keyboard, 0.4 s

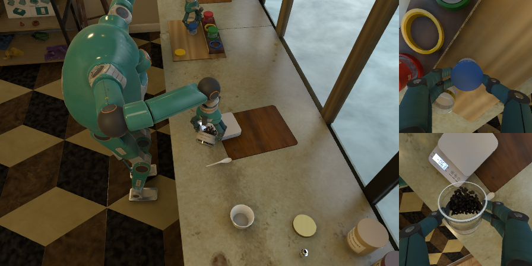R 45 853 688, 3 100 6, 92 -1 -40, 62, tips 0 -43 145, 12 37 146, -12 36 146. L -29 926 1549, 3 100 2, -72 4 -69, 48, tips 0 36 144, 12 -30 146, -12 -27 146. Base. Camera 983, 1 78 63, 100 -1 0

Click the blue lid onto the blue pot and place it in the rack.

R> x15 L> a1 r12 x15
